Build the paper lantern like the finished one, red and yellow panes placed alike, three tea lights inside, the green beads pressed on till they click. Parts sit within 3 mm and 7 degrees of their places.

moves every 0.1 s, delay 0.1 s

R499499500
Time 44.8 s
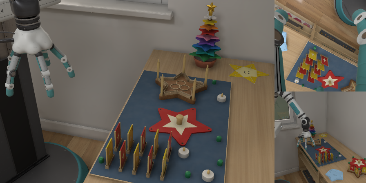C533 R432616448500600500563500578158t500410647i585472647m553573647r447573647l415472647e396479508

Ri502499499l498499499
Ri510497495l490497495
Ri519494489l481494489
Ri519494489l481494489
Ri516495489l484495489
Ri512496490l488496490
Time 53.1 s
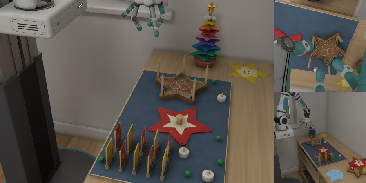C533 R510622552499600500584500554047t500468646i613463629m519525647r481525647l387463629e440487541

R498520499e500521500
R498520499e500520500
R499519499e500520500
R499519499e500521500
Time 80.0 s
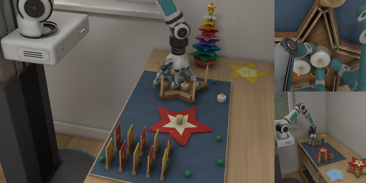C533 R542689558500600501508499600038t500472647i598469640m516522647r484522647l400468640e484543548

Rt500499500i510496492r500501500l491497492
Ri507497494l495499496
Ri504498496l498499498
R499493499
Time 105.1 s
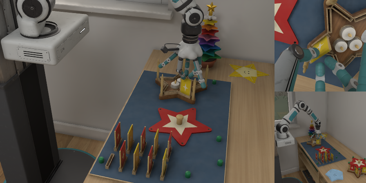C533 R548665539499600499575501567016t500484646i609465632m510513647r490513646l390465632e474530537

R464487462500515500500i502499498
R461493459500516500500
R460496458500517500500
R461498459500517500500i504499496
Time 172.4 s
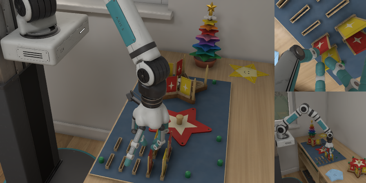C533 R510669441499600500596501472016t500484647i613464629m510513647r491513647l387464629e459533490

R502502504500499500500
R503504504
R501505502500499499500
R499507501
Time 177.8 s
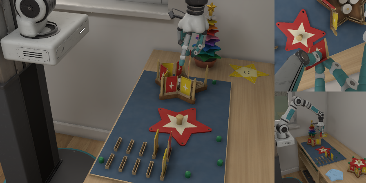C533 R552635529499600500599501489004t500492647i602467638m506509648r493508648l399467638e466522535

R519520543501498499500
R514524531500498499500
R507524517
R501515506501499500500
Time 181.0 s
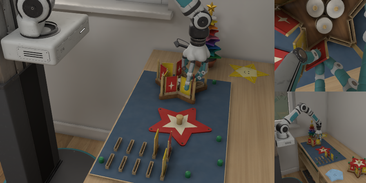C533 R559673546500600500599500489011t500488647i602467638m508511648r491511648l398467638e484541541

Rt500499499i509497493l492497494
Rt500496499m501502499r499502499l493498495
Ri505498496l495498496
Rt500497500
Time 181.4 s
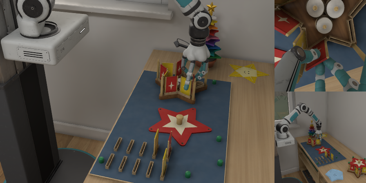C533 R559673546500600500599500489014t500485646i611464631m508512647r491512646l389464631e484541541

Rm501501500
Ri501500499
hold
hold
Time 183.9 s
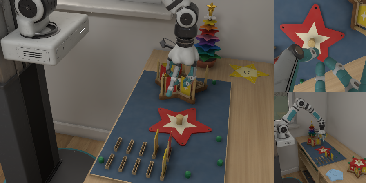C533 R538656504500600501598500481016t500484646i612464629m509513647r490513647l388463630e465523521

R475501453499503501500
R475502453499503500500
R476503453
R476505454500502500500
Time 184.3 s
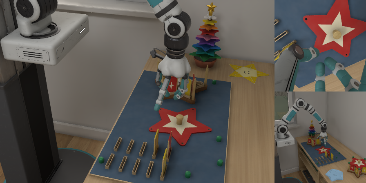C533 R528657484500600501597500478016t500484646i612464629m509513647r490513647l388463630e461523512

R476508454500503501500
R477513456
R479519460499502500500
R484522472499502500500
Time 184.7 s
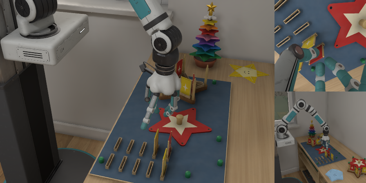C533 R518662464499600501597501475016t500484646i612464629m509513647r490513647l388463630e460526502

R491521484
R496513494499501500500
hold
hold
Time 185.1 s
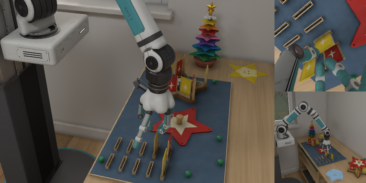C533 R515669458499600501596501473016t500484646i612464629m509513647r490513647l388463630e462530498

hold
hold
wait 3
R500499501
hold
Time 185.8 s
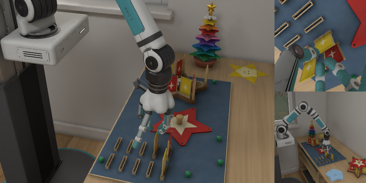C533 R515669458499600500596501473016t500484646i612464629m509513647r490513647l388463630e462530498

hold
R499500500
R499502500
R500507500
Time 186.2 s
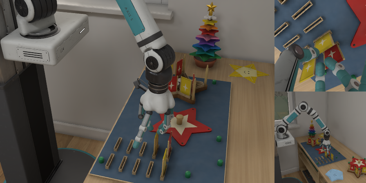C533 R515670458499600500596501473016t500484646i612464629m509513647r490513647l388463630e462530498

R500511500
R500513501
R499512501
R499510500
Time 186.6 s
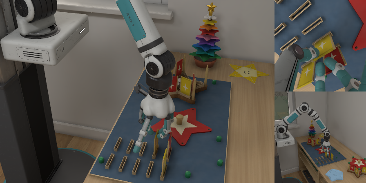C533 R516675458499600500596501473016t500484646i612464629m509513647r490513647l388463630e464533497

R499507500
hold
R499500500
Rt500501500m499499500r501499500
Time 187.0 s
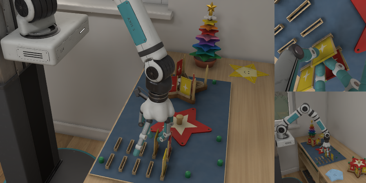C533 R516677458499600500596501473016t500484646i612464629m509513647r491513647l388463630e465534496

Rt500505500m497496500r503496500
hold
Rt500505500m497496500r503496500
Rt500505500m497495500r503495500
Rt500505500m497495500r504495500
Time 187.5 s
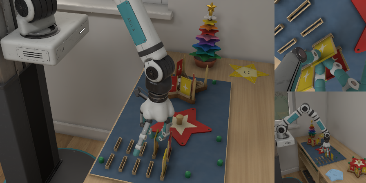C533 R516677458499600500596501473006t500490647i612464629m507509647r493509647l388463630e465534496

Rt500505500m495494501r505494501
Rt500502499m497497499r504496500
Rt500504497i497501503m496496496r503497496l502501502
Ri495501505l503501503
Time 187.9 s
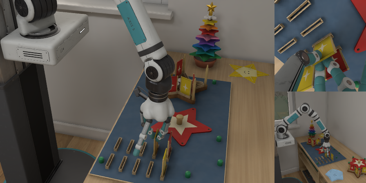C533 R516677458499600500596501473003t500490648i612464630m507507649r494507650l388463630e465534496

Rt500504497i494502505r503497495l504502504
Ri495502505m497497497l504501503
Rl503501503
R499497500i496501503
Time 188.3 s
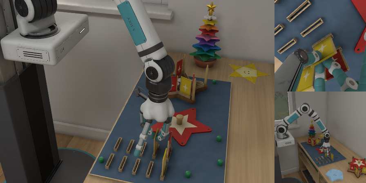C533 R516677458499600500596501473003t500491646i606466635m506508648r493508647l393465634e465534496

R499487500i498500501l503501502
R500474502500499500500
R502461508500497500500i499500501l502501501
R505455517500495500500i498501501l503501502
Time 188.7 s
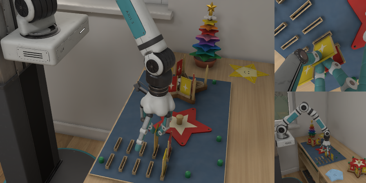C533 R516667460500600500597500475003t500491646i604466636m507508648r493508647l396466636e461529500

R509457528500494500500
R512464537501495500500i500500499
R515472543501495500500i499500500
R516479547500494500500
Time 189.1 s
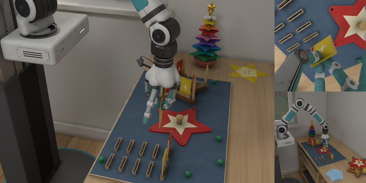C533 R521652474500600500598500483003t500491646i602467637m507508648r493508647l398467638e456520511

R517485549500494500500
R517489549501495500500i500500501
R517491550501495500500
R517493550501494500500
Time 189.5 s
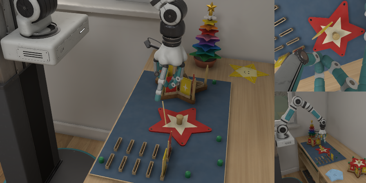C533 R529647496499600500600501491001t500493645i602467638m507506647r493506647l398467638e456517521

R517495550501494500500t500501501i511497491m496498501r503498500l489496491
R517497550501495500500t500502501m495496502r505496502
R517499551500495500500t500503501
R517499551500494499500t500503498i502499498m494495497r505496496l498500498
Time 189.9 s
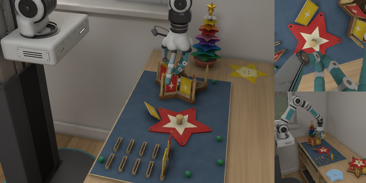C533 R537645518499600500600501499000t500493647i612464630m506506651r493506651l388463630e459518529

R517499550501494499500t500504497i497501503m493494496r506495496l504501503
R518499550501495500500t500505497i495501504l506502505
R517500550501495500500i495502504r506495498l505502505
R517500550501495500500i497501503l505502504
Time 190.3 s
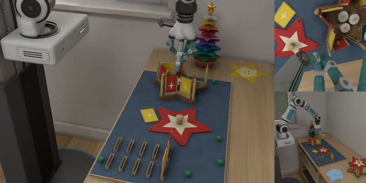C533 R545646540499600500600501507000t500494647i608465634m506505650r493505650l392465634e464521538

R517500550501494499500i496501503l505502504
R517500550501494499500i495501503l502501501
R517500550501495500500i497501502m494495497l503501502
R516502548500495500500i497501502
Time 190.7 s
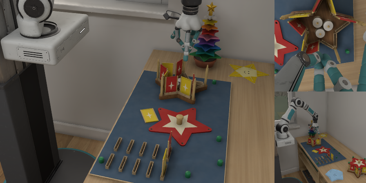C533 R553646562499600500599501515000t500494647i603466637m506505651r494504650l397467637e470526547

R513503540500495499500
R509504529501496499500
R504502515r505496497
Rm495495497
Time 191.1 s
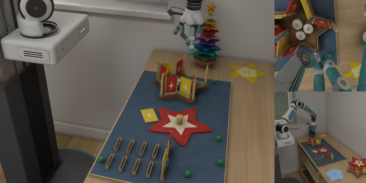C533 R557648575499600500598501521000t500493647i602467638m506504650r494504650l398467638e474531553

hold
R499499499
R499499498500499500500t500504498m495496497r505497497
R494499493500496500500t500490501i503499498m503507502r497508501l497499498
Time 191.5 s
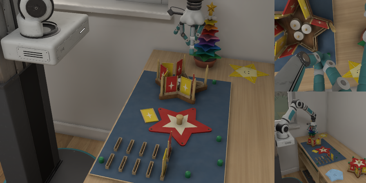C533 R557648575500600500598500521000t500493647i602467638m506504650r493504650l398467638e474531553

R488499486500491500500t500465503i508498494m518527503r480530503l492497494
R481498478500486500500t500455501i511497492m529542498r473541498l490496492
R477498473500483500500t500461498m527539495r475536496l491497493
R476498471500482500500t500476496
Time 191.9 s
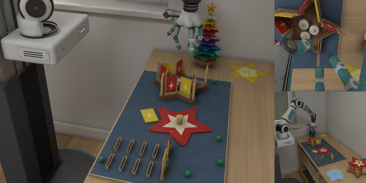C533 R551648567500600500592500539074t500452649i612464631m526534651r473536650l389464631e469526549

R476499471500481500500m509514495r492511496
R476499471500481500500t500495499i502499498m503506498r497505498
R476499471500481500500
R476500471500481500500i502499498r500501500
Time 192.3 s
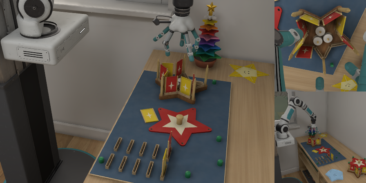C533 R541648555500600501577500563100t500442646i612464630m535547647r465547647l389464631e463520543

R476501472500481500500
R476502471499481500500
R476502471499482500500
R476503472500482500500
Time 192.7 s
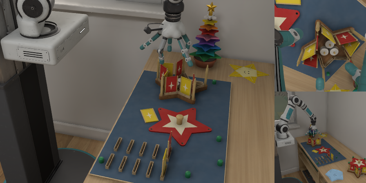C533 R531649543500600500557500582101t500442646i613463629m535547647r465547647l389464631e457516538

R476504472500481500500
R476506472500481500500
R476508472499481500500
R477510472499481500500
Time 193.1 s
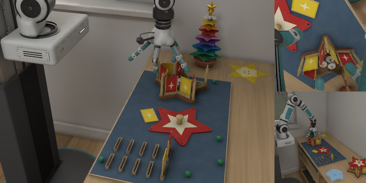C533 R521652531500600501531499595101t500442646i613463629m535547647r465547647l389464631e453514534

R478511473500481500500
R478514474500481500500
R478517475499481500500
R480520477499482500500
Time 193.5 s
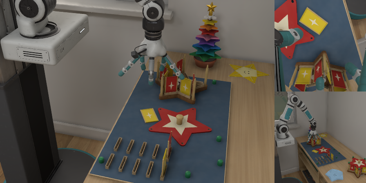C533 R512658520500600501503499600101t500442646i613463629m535547647r465547647l389464631e452514529

R482523479500482500500
R484527481500481500500
R486529484500481500500
R489531489500481500500
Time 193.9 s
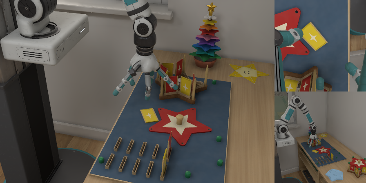C533 R506670512499600501475499597101t500442646i613463629m535547647r465547647l389464631e458518524

R492532492499482500500
R495528495499485500500
R497521498500489499500
R499510499500494499500
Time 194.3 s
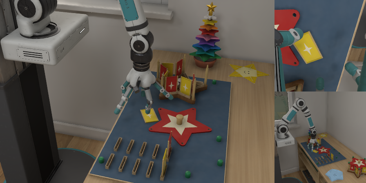C533 R503682510499600501454499589101t500442646i613463629m535547647r465547647l389464631e467525520

R499502499
hold
hold
R499507501500498500500
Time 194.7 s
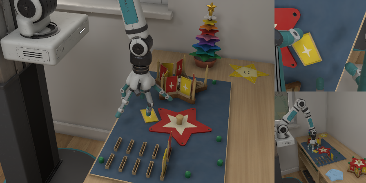C533 R503683510499600500452500588101t500442646i613463629m535547647r465547647l389464631e467525520

R499515501500496500500
R499519501
R499518500
R498515500
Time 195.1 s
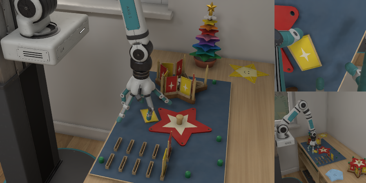C533 R503690510499600500449499586101t500442646i613463629m535547647r465547647l389464631e473531519

R499511499
R499507499
R499504500
R499501500
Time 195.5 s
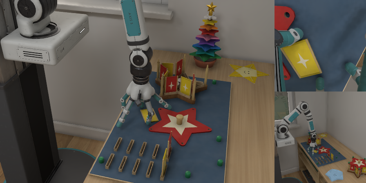C533 R503694510499600500449499586101t500442646i613463629m535547647r465547647l389464631e476534518

hold
Rt500502500m499499500r501499500
Rt500505500m497496500r503496500
hold
Rt500505500m497496500r503496500
